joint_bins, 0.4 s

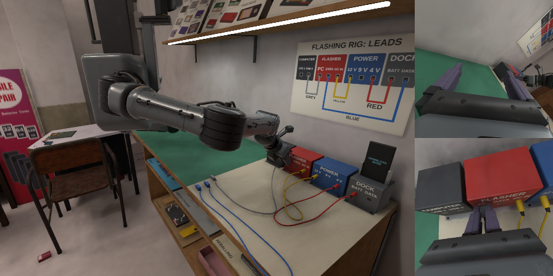R joints 79 38 -95 93 -37 -25 -75, 645 -103 56, 59 31 -74, 47 -89 0, 15. L joints -42 18 5 137 -4 -8 -135, 411 258 104, 98 -19 -7, -13 -87 47, 94. Torso joints 403. Base. Camera 256 -880 478, 6 93 -36, 100 -8 -3

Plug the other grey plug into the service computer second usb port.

128 128 128 128 128 128 128 67 128 128 128 128 128 128 128 255 128 128 128 128
